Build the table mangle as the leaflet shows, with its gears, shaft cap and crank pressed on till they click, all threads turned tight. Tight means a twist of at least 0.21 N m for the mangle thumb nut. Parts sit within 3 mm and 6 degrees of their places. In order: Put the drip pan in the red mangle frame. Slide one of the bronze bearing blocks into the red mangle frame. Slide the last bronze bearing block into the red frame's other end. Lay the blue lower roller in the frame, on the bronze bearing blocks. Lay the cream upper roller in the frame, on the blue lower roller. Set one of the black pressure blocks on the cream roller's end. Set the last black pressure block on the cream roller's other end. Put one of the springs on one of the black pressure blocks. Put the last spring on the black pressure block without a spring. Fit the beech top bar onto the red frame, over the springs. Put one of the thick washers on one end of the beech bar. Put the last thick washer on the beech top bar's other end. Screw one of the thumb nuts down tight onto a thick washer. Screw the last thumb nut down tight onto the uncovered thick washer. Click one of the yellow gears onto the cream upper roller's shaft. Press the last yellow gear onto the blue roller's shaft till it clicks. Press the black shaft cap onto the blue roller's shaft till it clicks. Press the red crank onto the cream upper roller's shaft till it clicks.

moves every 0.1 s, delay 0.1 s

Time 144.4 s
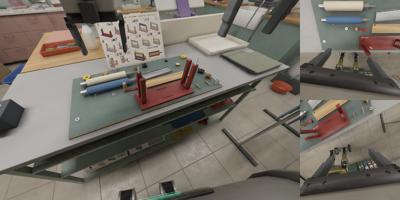C551 R559526321500600500598500517110e605480266 L466543331500600500598500518110e416501281 E491549

hold
L491499494501501500500
L477498486502502500500
L462496477504503500500
L452495471505504500500
L448495468505504501500
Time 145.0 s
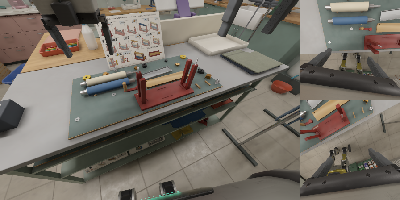C551 R559526321500600500598500517110e605480266 L455541324500600505599499514110e406502275 E491549

L447495467505504501500e456508454
L447495467505505501500e459512450
L447495467505505501500e465515449
L454496471504504501500
L464497477503503501500
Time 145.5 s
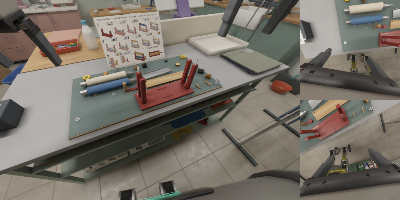C551 R559526321500600500598500517110e605480267 L425538305500599516600500505110e380510245 E491549

L478498486
L491499495
L498499500500500500500
hold
L500500500
hold
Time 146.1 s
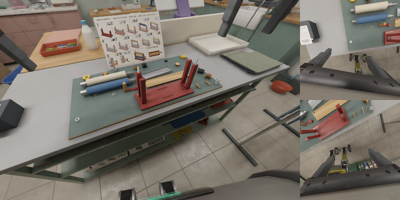C551 R559526321500600500598500517110e605480266 L419538301499598518600500504110e378512239 E491549

R502500500
R504499499500502501500
R506498498501503501500
R509497498501503501500e505501492
R512497497501504502500e506501490
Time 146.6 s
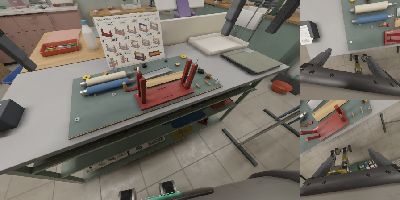C551 R561525321499600501599501514110e606481264 L419538301499598518600500504110e378512239 E491549

R513497496501506503500e508503488
R515497495501506503500e509504487
R517496495500507504500e510505486
R518497494500507504500e512507485
R518498492501507505500e513510484
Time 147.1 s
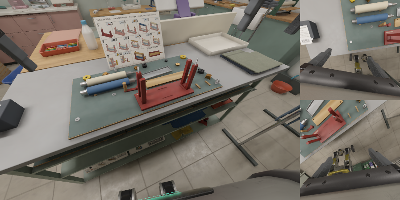C551 R570523318492600503600508502110e612484257 L419538301499598518600500504110e378512239 E491549

R518499491501508506500e514512483
R518500491500508507500e514514483
R518502491500507507500e514516484
R517503490500507508500e514518484
R514505490499507509500e514520485
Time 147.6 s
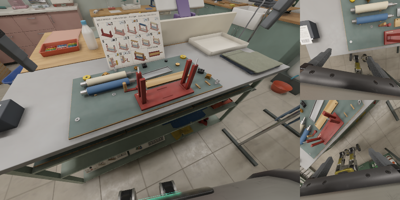C551 R579524314481598505597520490110e619490250 L419538301500598518600500504110e378512239 E491549

R512506490499506510500e513522487
R509508491499505510500e513525489
R506509491498503511500e512527493
R502510493498502511500e511527496
R499510494498501511500e510528498
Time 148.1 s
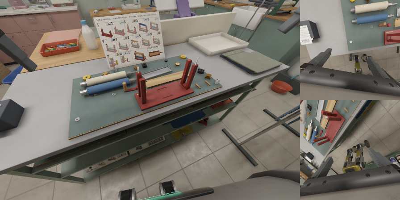C551 R584528308460591505589540480110e627506243 L419538301499598518600500504110e378512239 E491549

R495511495497499510500e508527504
R491510496497497510500e507528507
R487509497497496510500e505526510
R484508498497495509500e503524515
R482507499498494507500e502524518
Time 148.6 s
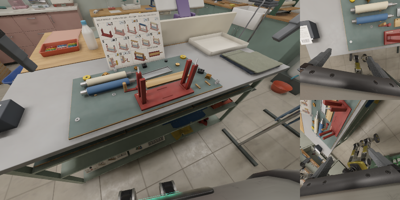C551 R579533306445583499582554481110e630518245 L419538301499598518600500504110e378512239 E491549

R481506501499493505500e500519521
R480506503499492504500e499515522
R480506504500492502500
R481506506502492500500
R481507508503492498500e495504523 Le501500500
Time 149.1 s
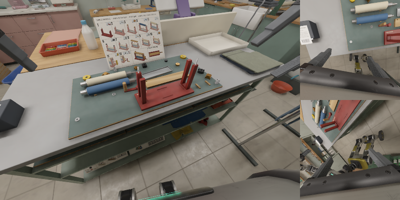C551 R568536308440579490580560492110e630528256 L419538301499598518600500504110e378512239 E491549

R482507510504492496500e494499521 Le500501500
R482506511506492494500e492495521
R482506511506493493500e492494521
R484505510506494493500e492490517
R487504510507494492500e493487514
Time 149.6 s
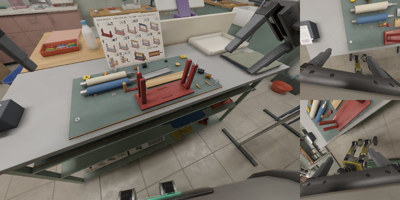C551 R559540313449585489585552508110e626528268 L419538301499598518600500504110e378512239 E491549

R490503510507494491500e493486513
R491502509507495491500e493487512
R493501509507496491500e493485510
R495501508507496491500e493484508
R497500508507497491500e493481505
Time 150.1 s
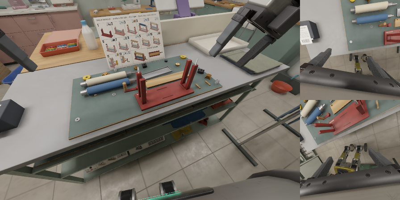C551 R554541318465593496591535523110e622520275 L419538301499598518600500504110e378512239 E491549

R498499508507498491500e494482503
R500498507506498491500e494483503
R502498507506498491500e494484502
R503497507506499492500e495485500
R503497506505499493500e495486499
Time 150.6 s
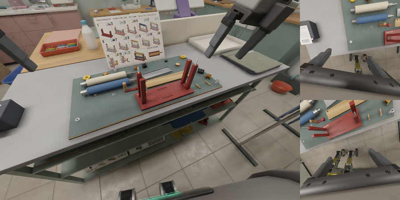C551 R554540322482598508594515530110e618509277 L419538301499598518600500504110e378512239 E491549

R504497505504500493500e496487498
R504497505504500494500e497489498
R504497504504500495500e498491498
R503498503503500496500e498492498
R503498502502500497500
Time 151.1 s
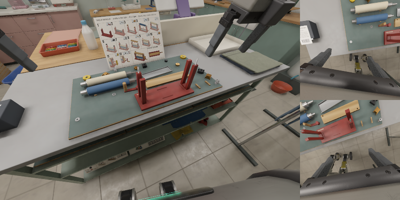C551 R556539324492599515595504531110e617504276 L419538301499598518600500504110e378512239 E491549

R502498502501500498500
R502499501501500498500
hold
hold
hold
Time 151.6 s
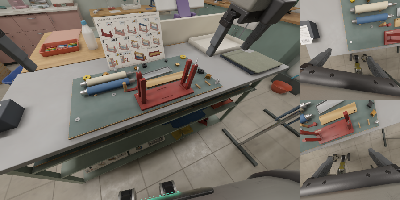C551 R557538325495598517595500531110e616503276 L419538301499598518600500504110e378512239 E491549

B500500497
B500500489
B500500479
B500500469
R501500500 L501500500 B500500460
B500500451
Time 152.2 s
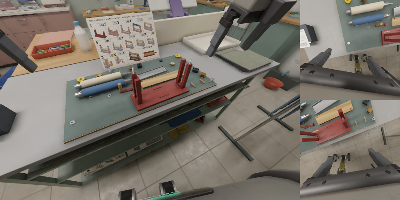C551 R557538325495598517595500531110e616503276 L419538301499598518600500504110e378512239 E491549

B500500444
L501500501 B500500437
B500500431
R501500499 B500500426
B500500423
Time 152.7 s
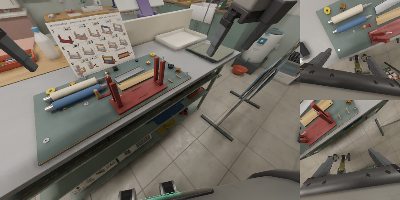C551 R557538325495598517595500531110e616503275 L419538301499598517600500504110e378512240 E491549

R500500500500501500500 B500500421
R500500500 B500500419
B500500419
B500500421
B500500424
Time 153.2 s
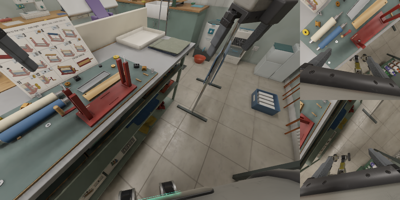C551 R557538325495598517595500530110e616503275 L419538301499598517600500504110e378512240 E491549

B500500428
B500500434
B500500440
R499500500 B500500447
B500500455
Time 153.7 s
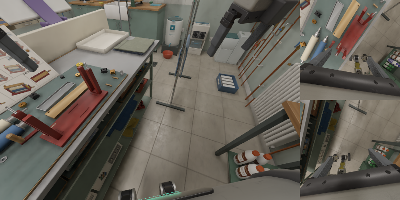C551 R557538325495598517595500530110e616503275 L419538301499598517600500504110e378512240 E491549

B500500463
L499500499 B500500473
R499500501500499500500 B500500483
L499500499 B501500493
B507500498
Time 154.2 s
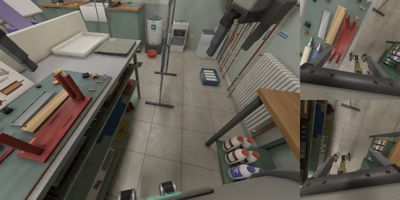C551 R557538325495598517595500531110e616503276 L419538301499598517600500504110e378512239 E491549

B519500500
B533500501
B546500501
B555500500
B559500500
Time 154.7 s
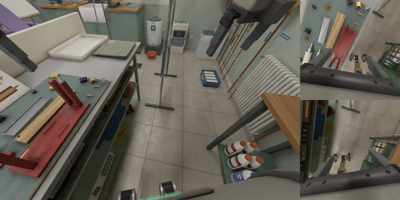C551 R556538325495598517595500531110e616503276 L419538301499598518600500504110e378513240 E491549

B559500501
B555500501
B547500500
B536500500
R500499498 B522500500
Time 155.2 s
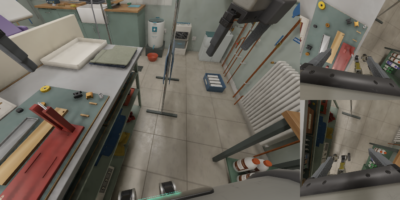C551 R557538325495599516595500531110e616503275 L419538301499598517600500504110e378512239 E491549

B508500501
B500500505
B499500512
B500500521
B500500530
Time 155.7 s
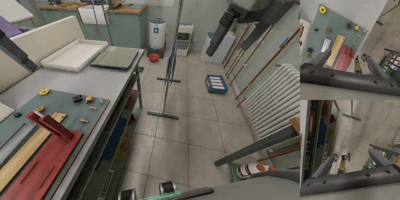C551 R556538325495598517595500531110e615503277 L419538301499598518600500504110e377513238 E491549

L499500500 B500500538
B501500545
R499500500 L499500499 B501500551
B500500558
R499500500 B500500564
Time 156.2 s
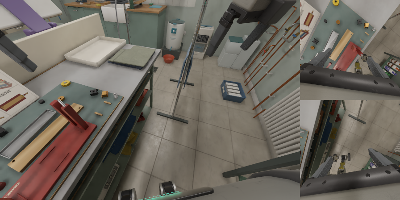C551 R556538325495598517595500531110e616503276 L419538301499598518600500504110e378513239 E491549

B500500569
B500500573
R500500501 B500500577
B500500579
B500500581
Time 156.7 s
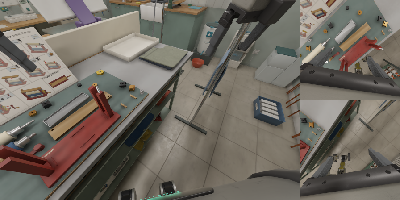C551 R556538325495598517595500531110e616503276 L419538300499598518600500504110e378513239 E491549

B500500582
B500500583
B500500582
B500500580
B500500577
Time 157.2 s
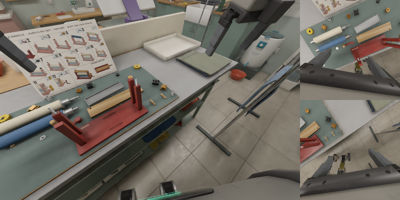C551 R556538325495598516595500531110e616503276 L419538300500598518600500504110e378513239 E491549

B500500574
B500500570
B500500565
B500500559
B500500553
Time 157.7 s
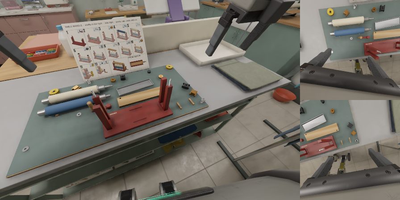C551 R556538325495598516595500531110e616503276 L419538300500598518600500504110e378513239 E491549

B500500546
B500500539
R501500499 B500500531
B500500523
L501500501 B500500514
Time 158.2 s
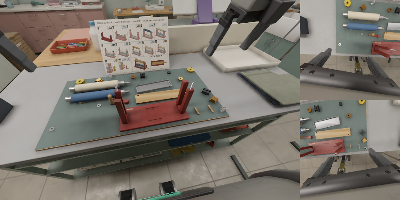C551 R556538325495598517595500531110e616503277 L419538300500598518600500504110e378513238 E491549

R501500500 B500500506
hold
hold
hold
hold
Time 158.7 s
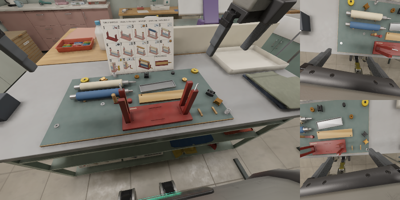C551 R556538325495598517595500531110e616503276 L419538301499598518600500504110e378513239 E491549

E505500
E521501
E536503
E539503
hold
hold
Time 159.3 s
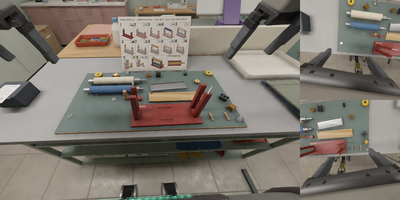C551 R569538317497598517598500518110e622503260 L429538311502598517600500490110e380512256 E498550

hold
hold
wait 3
R492509507500500500477
R484520515
R476531523
